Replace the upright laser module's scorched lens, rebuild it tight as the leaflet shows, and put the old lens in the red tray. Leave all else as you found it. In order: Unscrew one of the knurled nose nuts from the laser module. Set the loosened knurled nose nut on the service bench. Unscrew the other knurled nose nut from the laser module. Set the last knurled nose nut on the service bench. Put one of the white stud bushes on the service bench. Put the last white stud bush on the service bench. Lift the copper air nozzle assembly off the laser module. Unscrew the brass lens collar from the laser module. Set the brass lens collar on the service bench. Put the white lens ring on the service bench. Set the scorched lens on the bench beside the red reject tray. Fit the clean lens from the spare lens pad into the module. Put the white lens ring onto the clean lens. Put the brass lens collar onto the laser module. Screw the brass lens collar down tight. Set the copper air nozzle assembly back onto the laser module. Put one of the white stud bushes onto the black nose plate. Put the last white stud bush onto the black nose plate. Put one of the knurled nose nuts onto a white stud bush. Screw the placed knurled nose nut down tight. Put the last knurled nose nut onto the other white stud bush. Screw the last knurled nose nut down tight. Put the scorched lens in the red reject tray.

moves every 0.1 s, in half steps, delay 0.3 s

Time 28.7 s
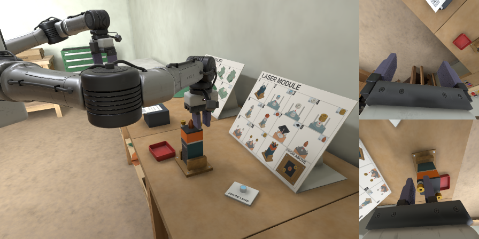C523 R515577422500600500404500472022e471527354 L421540502500600500578500437094e353503545

R511500506500408500500e506496507
R514500507500384500500e509496512
R512498510500380500494e509498512
R511498512500380500500e507500513
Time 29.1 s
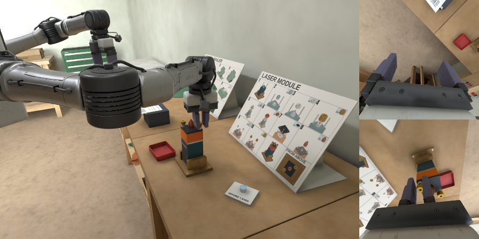C523 R515577422500600500405500469016e470527354 L421540502500600500578500437094e353503545

R507500515500378500500
R505500515502378500500
R501498516502380500500
R499498515502392500500
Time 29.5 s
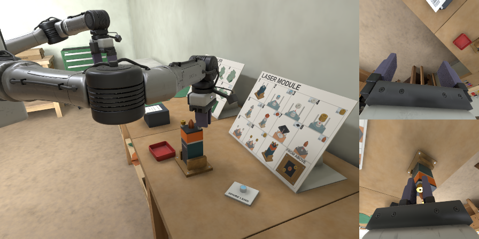C523 R518577425500600500463500407016e472527357 L421540502500600500578500437094e353503545

R498498511502408500510
R498500509500440500506
R501500504500480500500
R503500497502540500500
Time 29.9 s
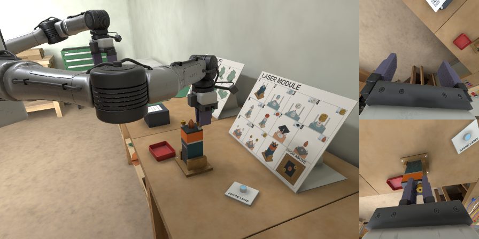C523 R518577427499600500543500410016e473527359 L421540501500600500578500437094e353503545

R506500490502592500500
R503500485500616500500
R501500484500620500500
R497500484500622500500
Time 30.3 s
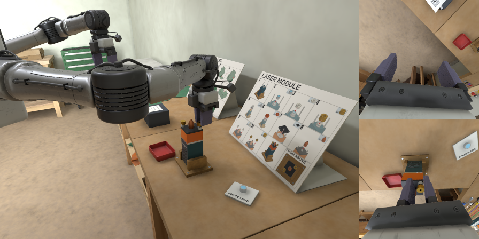C523 R518577428500600500540500408022e473527359 L421540502500600500578500437094e353503545

R495500485500622500500e495492485
R491500488500622500500
R490500490500618500500
R488500492498608500500
